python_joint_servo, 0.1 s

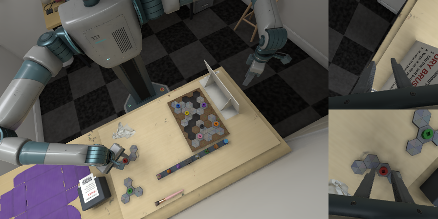R joints 96 42 -115 106 -92 68 -147, 581 -241 892, 0 0 -100, 50 -87 0, 42. L joints 110 76 -118 102 93 -80 65, 519 537 977, 1 -1 -100, 64 -77 1, 42. Torso joints 743. Base. Camera 778 36 1700, -40 5 -91, 43 89 -14
right.servo_j([1.672, 0.739, -2.011, 1.852, -1.606, 1.189, -2.559])
right.gripper.move(0.042)
left.servo_j([1.924, 1.329, -2.056, 1.789, 1.623, -1.404, 1.130])
left.gripper.move(0.042)
torso.move(0.743)
base.move(0.000, 0.000, 0.000)

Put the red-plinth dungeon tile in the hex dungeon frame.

right.servo_j([1.662, 0.738, -2.014, 1.846, -1.614, 1.182, -2.560])
